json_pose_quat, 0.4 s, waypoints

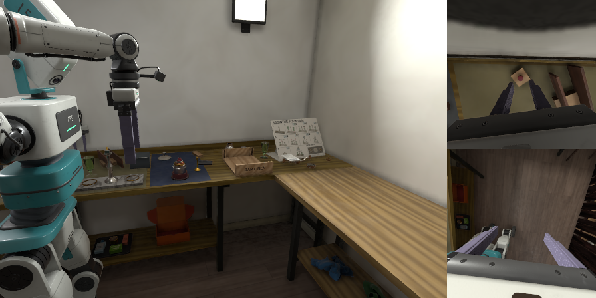R 380 -283 374, 0 0 -100, 0 -100 0, 128. L -78 771 79, 0 0 -100, 98 18 0, 43. Base. Camera 458 -927 569, 25 92 -30, 97 -26 1
{"right": {"position": [0.380, -0.283, 0.374], "rotation": [0.000, -1.000, 0.000, 0.000], "gripper": 0.128}, "left": {"position": [-0.078, 0.771, 0.079], "rotation": [0.000, 0.641, 0.767, -0.001], "gripper": 0.043}, "base": [0.000, 0.000, 0.000]}

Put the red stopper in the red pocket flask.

{"right": {"position": [0.380, -0.284, 0.374]}, "left": {"position": [-0.081, 0.776, 0.034], "rotation": [0.000, 0.638, 0.770, -0.001]}}
